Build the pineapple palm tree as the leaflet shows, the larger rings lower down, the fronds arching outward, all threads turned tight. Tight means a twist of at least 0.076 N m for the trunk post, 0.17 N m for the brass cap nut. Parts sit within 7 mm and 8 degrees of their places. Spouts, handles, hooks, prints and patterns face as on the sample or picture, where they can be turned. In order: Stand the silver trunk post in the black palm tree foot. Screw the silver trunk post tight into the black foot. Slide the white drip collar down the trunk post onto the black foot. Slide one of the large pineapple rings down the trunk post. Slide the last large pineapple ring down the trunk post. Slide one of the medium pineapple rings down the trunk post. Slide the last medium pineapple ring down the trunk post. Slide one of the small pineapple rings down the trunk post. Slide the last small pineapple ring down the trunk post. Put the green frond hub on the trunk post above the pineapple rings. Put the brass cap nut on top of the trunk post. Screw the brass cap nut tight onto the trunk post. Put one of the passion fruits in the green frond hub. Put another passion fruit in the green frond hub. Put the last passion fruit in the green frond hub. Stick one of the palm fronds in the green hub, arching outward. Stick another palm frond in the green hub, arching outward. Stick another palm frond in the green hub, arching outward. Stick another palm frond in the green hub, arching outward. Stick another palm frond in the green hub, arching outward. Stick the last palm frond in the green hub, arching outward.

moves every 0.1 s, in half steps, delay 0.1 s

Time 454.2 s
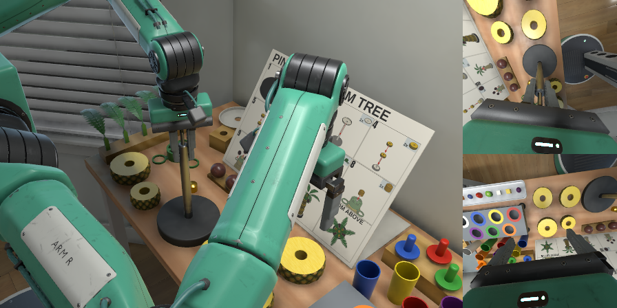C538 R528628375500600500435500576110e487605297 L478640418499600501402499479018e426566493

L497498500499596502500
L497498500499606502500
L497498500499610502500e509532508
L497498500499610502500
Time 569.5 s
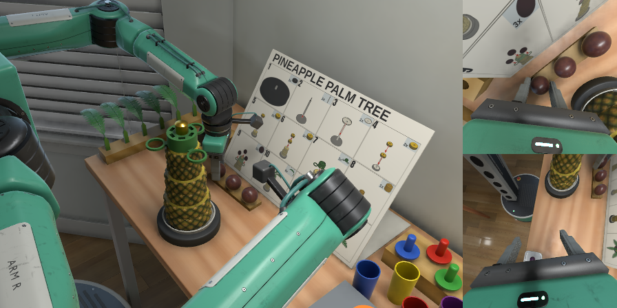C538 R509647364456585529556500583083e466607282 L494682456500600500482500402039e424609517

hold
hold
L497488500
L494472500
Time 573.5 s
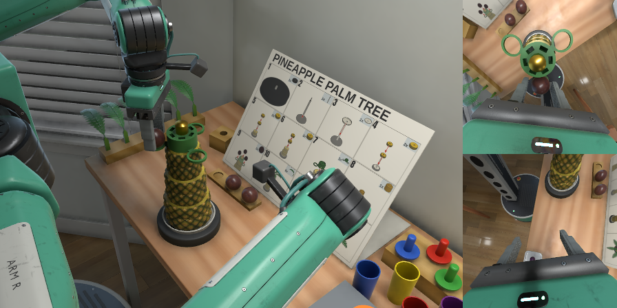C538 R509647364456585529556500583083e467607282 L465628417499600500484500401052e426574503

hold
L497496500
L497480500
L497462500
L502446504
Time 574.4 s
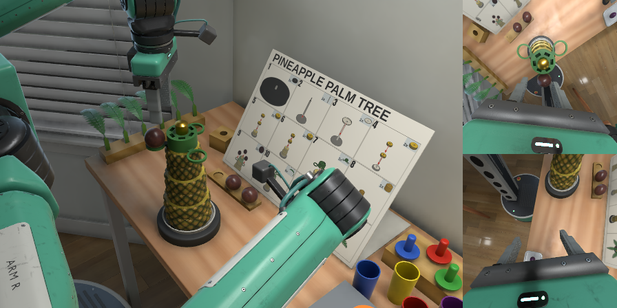C538 R509647364456585529556500583083e467607282 L471614421499600500484500401052e424569502

L575502560501500498500e504514501
L575528557e510528501
L569548552e513536501
L558564546e513542501
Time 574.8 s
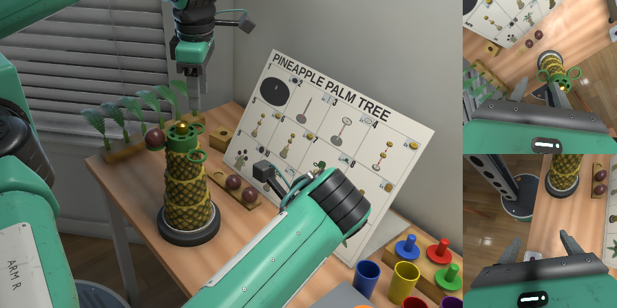C538 R509647364456585529556500583083e467607282 L488616434499600500484500401052e425571503

L548578539e513546501
L539586531
L531592525
L524596518
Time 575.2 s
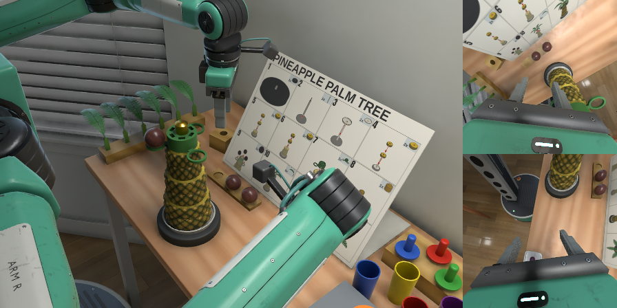C538 R509647364456585529556500583083e467608282 L498634442499600500484500401052e428581504

L517598515e508550499
L511594512
L506588508
L502580504
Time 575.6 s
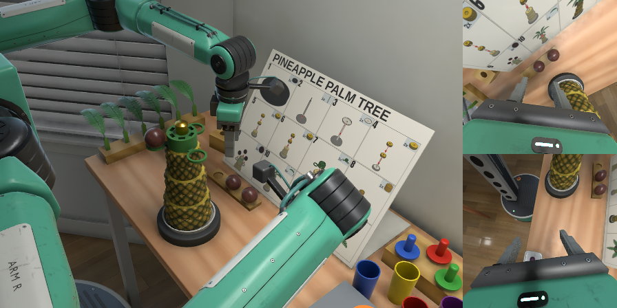C538 R509647364456585529556500583083e466608282 L502655445499600500484500401052e430593504

L500570503
L500554503e502526494
Re503498503 L499538502
L498518499e502516494
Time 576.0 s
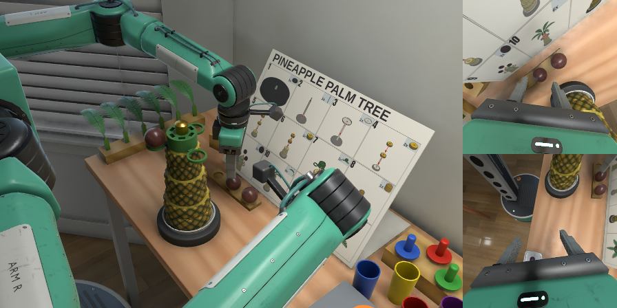C538 R509648364456585529556500583083e466608282 L503670445499600500484500401052e430602504

Re504492501 L497506500e503514497
Le503508497
L497494500
hold
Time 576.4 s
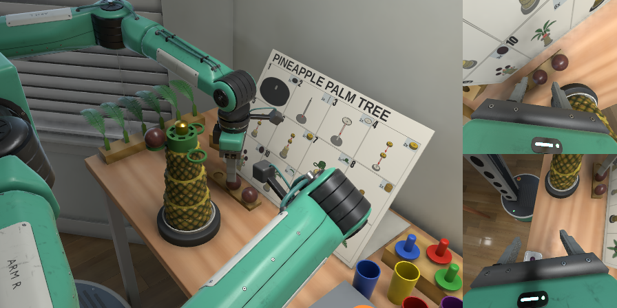C538 R509647364456585529556501583083e466607282 L503672445500600500484500401052e431603504

L497500500
L497510500
L497522500
L497532500
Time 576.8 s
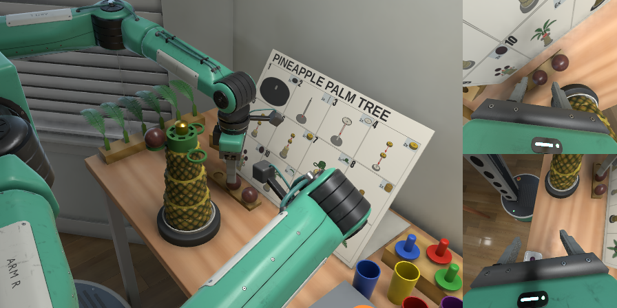C538 R509647364456585529556500583083e466606282 L503673445499600500484500401052e431604504

L497536500
L497530500
L497522500
L497510500
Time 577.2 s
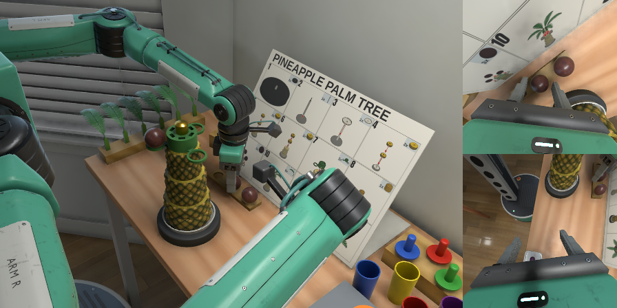C538 R509647364456585529556500583083e466606282 L503681445499600500484500401052e431609503

L497502500
hold
L497498500500500500497
L497498500500500500496
hold
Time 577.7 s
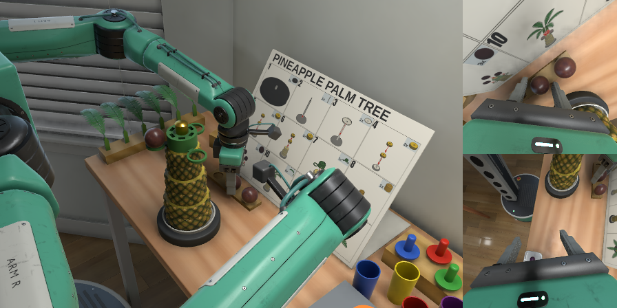C538 R509647364456585529556500583083e466606282 L503682445499600500484500401049e431610503

L497498500500500500497
hold
L497498500500500500497
hold
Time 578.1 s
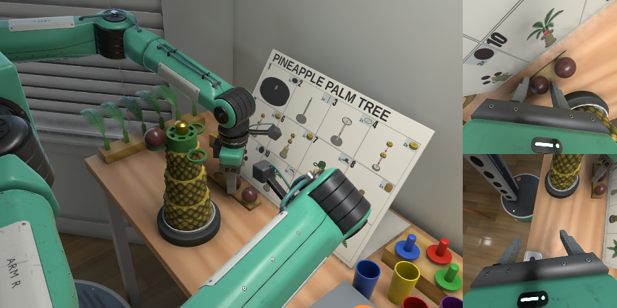C538 R509647364456585529556500583083e466606282 L503682445499600500484500401045e431610503

L497498500498500499497
hold
L497498500500500500497
hold
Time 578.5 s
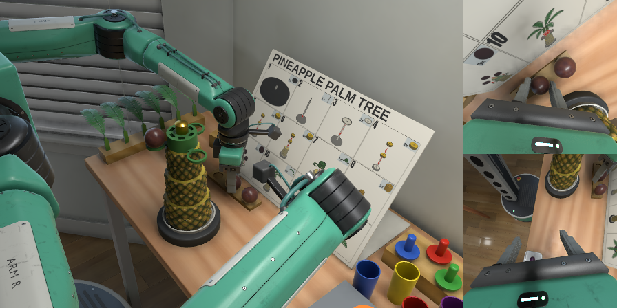C538 R509647364456585529556500583083e466606282 L503682445500600500484500401039e431610503

hold
L499486502e500488497
Re504506501 L499468502
L499444502501494498500e502468501
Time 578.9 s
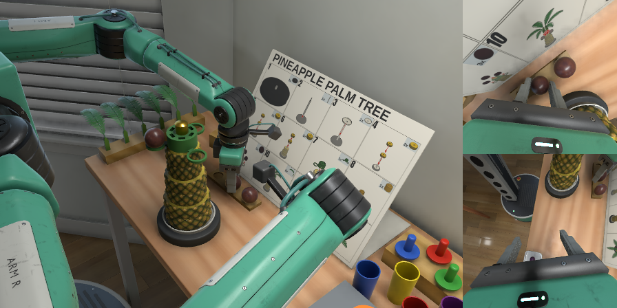C538 R509647364456585529556500583083e466606282 L503681445499600500484500401038e431609503

L499422502500482500500e499454502
L500404503500472500500e498444499
L494410500500466500500
L493416496500464500500
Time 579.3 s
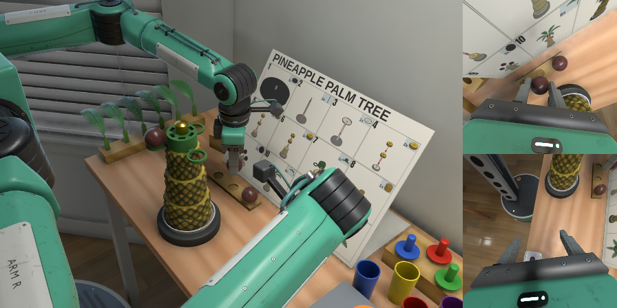C538 R509647364456585529556500583083e466607282 L503666446500600500496500400038e430599504

L490420494500464500500
L485428492500464500500
L482430490500466500500e497458495
L479432487500466500500e495454493
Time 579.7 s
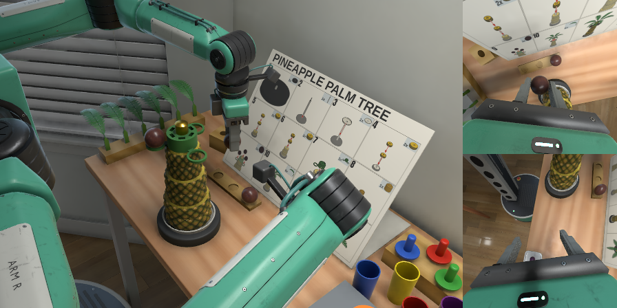C538 R509647364456585529556500583083e466607282 L502649444500600500523500403038e429591504

L478434483500464500500
L473438482500464500500
L470436479500464500500
L466436475500464500500
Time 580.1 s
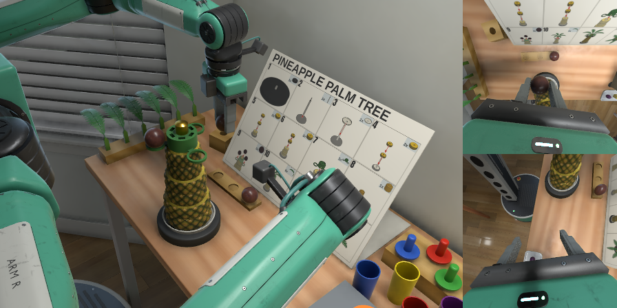C538 R509648364456585529556500583083e466607282 L497635441500600501548501413038e427581504

L460436470499464502500e491456489
L454446468499468502500
L449464464500472500500
L458486469500478500500
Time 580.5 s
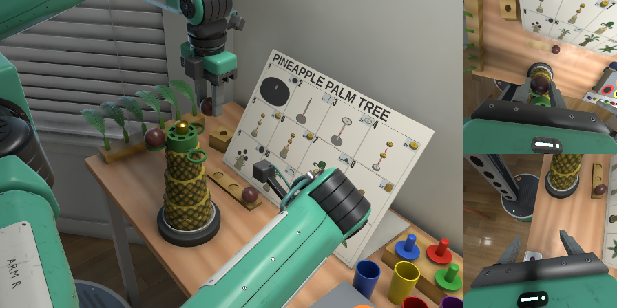C538 R509647364456585529556500583083e466606282 L489622435499600500570501428038e425572503

L472508481500486500500
L485514492
L494508498
hold
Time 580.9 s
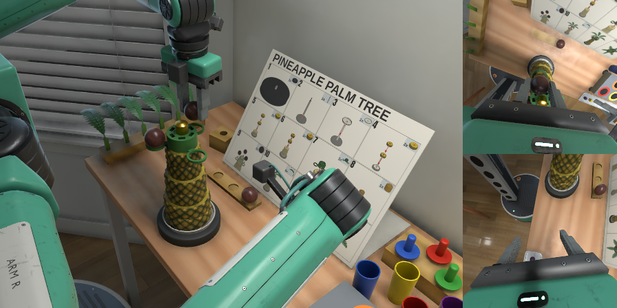C538 R509647364456585529556500583083e467606282 L483622430499600501577501437038e425571503

hold
hold
L496508502
L496518502
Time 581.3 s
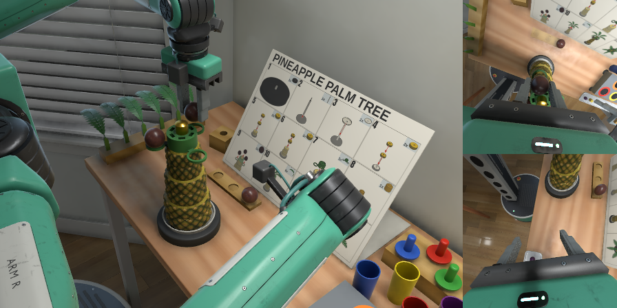C538 R509647364456585529556500583083e466606282 L483622430499600501577501437038e425571503

L496520502
L497516500e503504497
L497514500
L496512499
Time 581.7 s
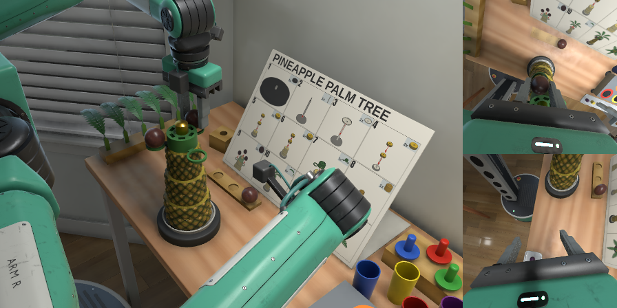C538 R509647364456585529556500583083e466606282 L483627430499600501577501437038e425573504

L497508500
hold
hold
hold
L497498500500500500514
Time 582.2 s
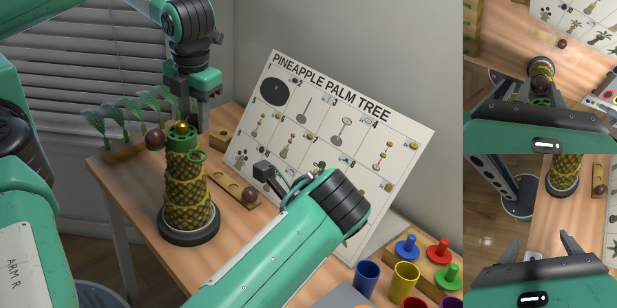C538 R509647364456585529556500583083e466606282 L483628430499600501577501437038e425573504

hold
hold
hold
R498498509 L496486499
